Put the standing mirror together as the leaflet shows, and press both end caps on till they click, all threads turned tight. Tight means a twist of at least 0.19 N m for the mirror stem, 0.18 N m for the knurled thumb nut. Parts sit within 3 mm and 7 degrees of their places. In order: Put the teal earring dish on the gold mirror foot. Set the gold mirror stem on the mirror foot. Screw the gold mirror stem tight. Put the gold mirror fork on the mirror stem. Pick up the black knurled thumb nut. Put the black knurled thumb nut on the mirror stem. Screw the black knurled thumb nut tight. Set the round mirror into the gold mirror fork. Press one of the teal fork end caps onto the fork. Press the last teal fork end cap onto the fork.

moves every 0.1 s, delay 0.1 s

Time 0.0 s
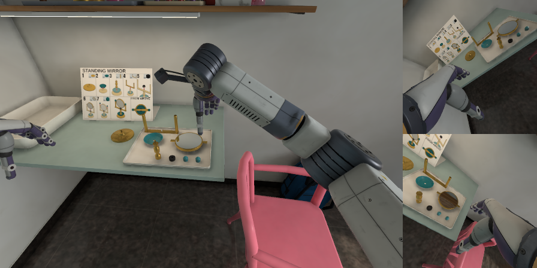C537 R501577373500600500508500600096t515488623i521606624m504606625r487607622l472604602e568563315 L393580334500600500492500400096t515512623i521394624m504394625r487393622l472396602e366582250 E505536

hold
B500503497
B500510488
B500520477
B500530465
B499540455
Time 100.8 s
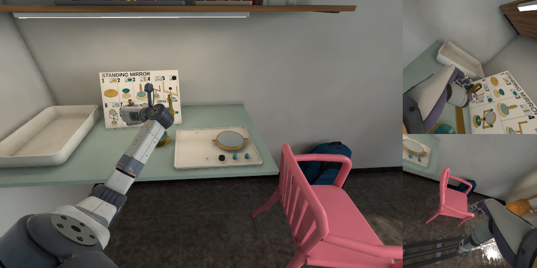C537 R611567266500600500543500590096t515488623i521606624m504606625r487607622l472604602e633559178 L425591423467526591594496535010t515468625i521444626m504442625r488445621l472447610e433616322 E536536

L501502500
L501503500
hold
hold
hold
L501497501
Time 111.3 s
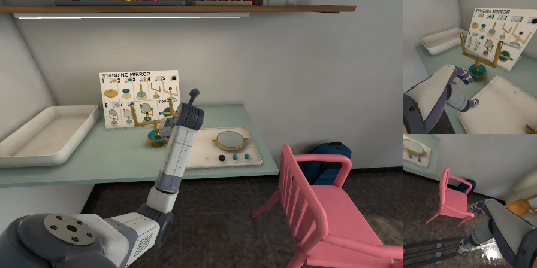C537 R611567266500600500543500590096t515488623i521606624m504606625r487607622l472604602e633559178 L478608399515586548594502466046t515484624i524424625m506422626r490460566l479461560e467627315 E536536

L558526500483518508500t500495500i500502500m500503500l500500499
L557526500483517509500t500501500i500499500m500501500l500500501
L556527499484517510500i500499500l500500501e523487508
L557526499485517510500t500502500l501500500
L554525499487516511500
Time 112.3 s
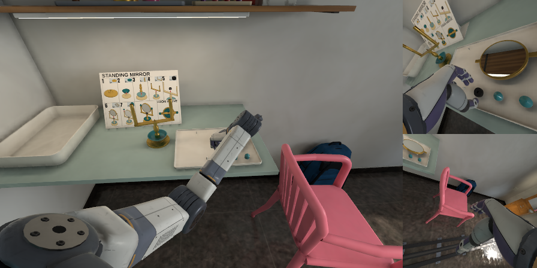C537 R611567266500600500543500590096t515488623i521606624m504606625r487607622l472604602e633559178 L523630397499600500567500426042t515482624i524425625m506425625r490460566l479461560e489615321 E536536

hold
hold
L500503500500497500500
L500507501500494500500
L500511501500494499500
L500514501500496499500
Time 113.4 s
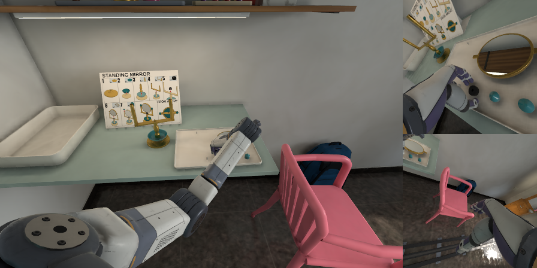C537 R611567266500600500543500590096t515488623i521606624m504606625r487607622l472604602e633559178 L523637397500600500572500431042t515482624i524425625m506425625r490460566l479461560e490617319 E536536

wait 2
L500502500
hold
L500501500t500495500i500505500m500504500
L500499500
L500498500i500505500m500505500
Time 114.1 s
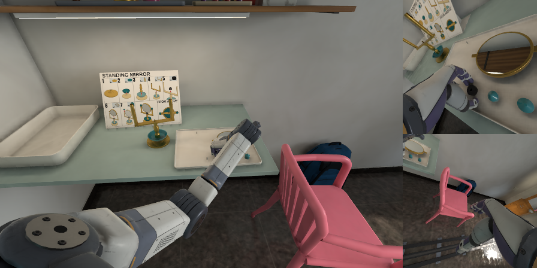C536 R611567266500600500543500590096t515488623i521606624m504606625r487607622l472604602e633559178 L524638397500600500572500431038t515480624i524427625m506427625r490460566l479461560e490617319 E536536

Lt500496500i500505500m500504500
Lt500496500i500505500m500504500
Li500505500m500504500
Lt500496500i500505500m500504500
Lt500496500i500505500m500504500
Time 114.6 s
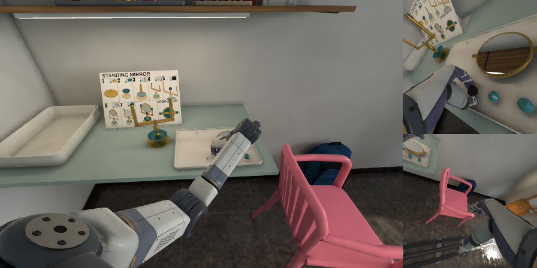C537 R611567266500600500543500590096t515488623i521606624m504606625r487607622l472604602e633559178 L524638397500600500572500431025t515474624i524435625m506433625r490460566l479461560e491617319 E536536

Lt500501500i500501500m500505500
Lt500499500i500501500m501500500
Lt501494499i499503499m500501499l500500499
Lt501489498i499505499m500502499r500500497l500500498
Ll500500497
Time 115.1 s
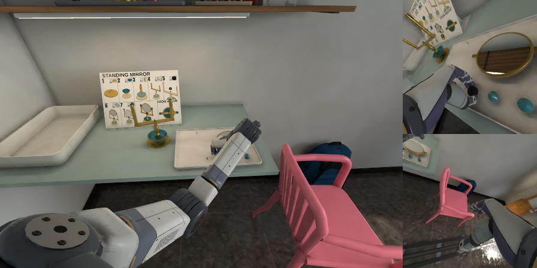C537 R611567266500600500543500590096t515488623i521606624m504606625r487607622l472604602e633559178 L524638397500600500572500431022t515473625i524437626m506435625r490460566l479461559e491617319 E536536

L500499500i500506499m500504499r500500497
L499493500r500500497l501499497
L498485501500499500500t501491498i499506498r500500497
L491477504500497500500r500500497l501499498
L484471507500495500500t501490497r500500497l500500498
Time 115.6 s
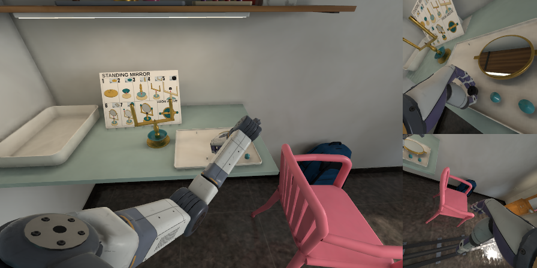C537 R611567266500600500543500590096t515488623i521606624m504606625r487607622l472604602e633559178 L523634397500600500573500431021t515473625i524438626m506436625r490460560l479460555e491616319 E536536

L473464511500492500500r500499497l500500498
L467457515500490500500m500504498l500500498e501482517
L463453516500488500500t501490498l500499498e512479512
L462455516499488500500t501489497i499506498m499505498r499499499e519476509
L460462516499487500500t501488497i499507498l500499499e513476512
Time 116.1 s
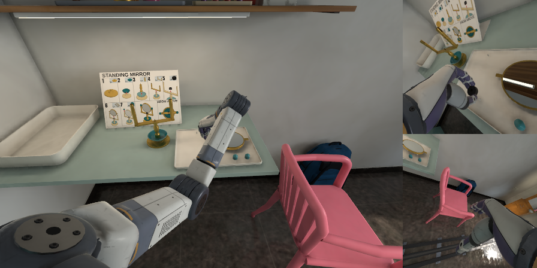C537 R611567266500600500543500590096t515488623i521606624m504606625r487607622l472604602e633559178 L508614403501600500583499444021t515472624i524437626m507436625r491459557l479459552e492609326 E536536

L456471519500486501500r499498499e502477516
L450483522500484501500l500499500e490480519
L445492524500483501500
L443499524500483501500
L443500524501482500500e480481519
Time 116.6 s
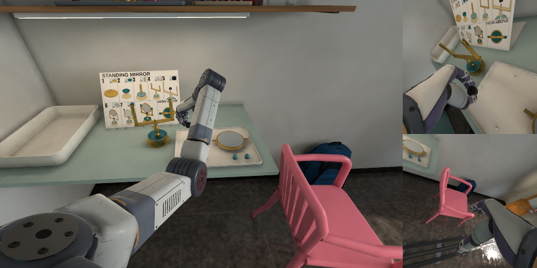C537 R611567266500600500543500590096t515488623i521606624m504606625r487607622l472604602e633559178 L484604413501600500594499467020t515472624i524438626m506436625r490458556l478458551e491598334 E536536

L443500524501482500500e487475518
L443499524500482500500e485469518
L445500524500483501500e477464521
L447500523500484501500
L456500519501486501500
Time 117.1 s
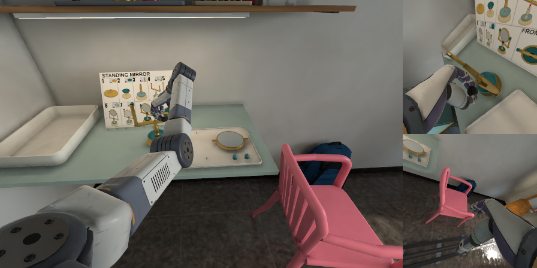C537 R611567266500600500543500590096t515488623i521606624m504606625r487607622l472604602e633559178 L456604425500600499600500497020t515472624i524438626m506436625r490458556l478458551e481584344 E536536

L469500513501490500500
L484500507
L494499503500498500500
hold
hold
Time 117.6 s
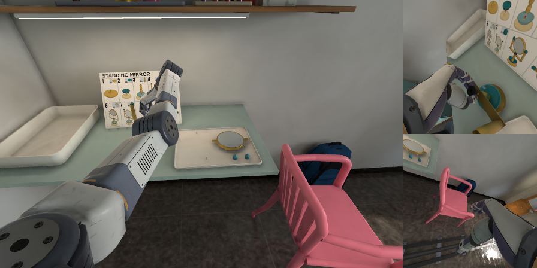C537 R611567266500600500543500590096t515488623i521606624m504606625r487607622l472604602e633559178 L444604429500600500600500509020t515472624i524438626m506436625r490458556l478458551e471571349 E536536

hold
L501504500
L502507501
L502508501
L501507501
L500506500
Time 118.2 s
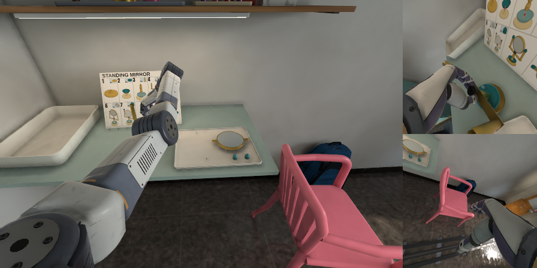C537 R611567266500600500543500590096t515488623i521606624m504606625r487607622l472604602e633559178 L445606430500600500600500509020t515472624i524438626m506436625r490458556l478458551e471571349 E536536

L500505500
hold
hold
hold
L499501500
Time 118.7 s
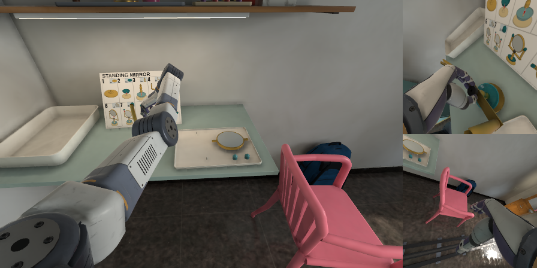C536 R611567266500600500543500590096t515488623i521606624m504606625r487607622l472604602e633559178 L445608430500600500600500509020t515472624i524438625m506436625r490458556l478458551e470571349 E536536

L499498500
hold
hold
hold
L499499499
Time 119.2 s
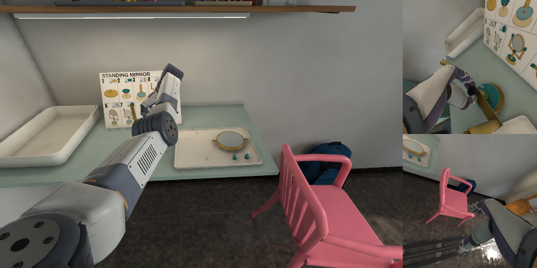C537 R611567266500600500543500590096t515488623i521606624m504606625r487607622l472604602e633559178 L445608430500600500600500509020t515472624i524438625m506436625r490458556l478458551e470571349 E536536

L499499498
L500500498
hold
L501500499
L501500500
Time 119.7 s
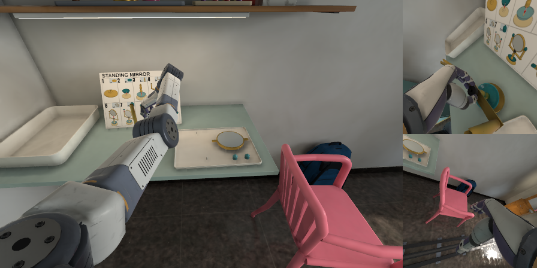C537 R611567266500600500543500590096t515488623i521606624m504606625r487607622l472604602e633559178 L445608429500600500600500509020t515473624i524438625m506437625r490458556l478458551e471572349 E536536

L501500501
hold
L500500502
L499500502
L498499501
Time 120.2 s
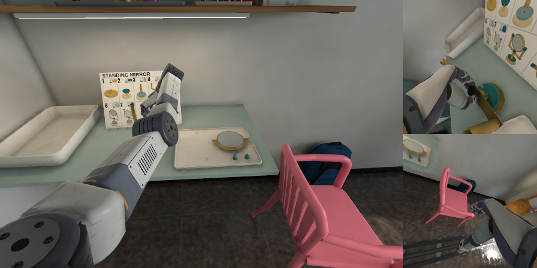C537 R611567266500600500543500590096t515488623i521606624m504606625r487607622l472604602e633559178 L445608430500600500600500509020t515472624i524438626m506437625r490458556l478458551e471571349 E536536

L497499499
hold
L498500498
L499500498
L500500498
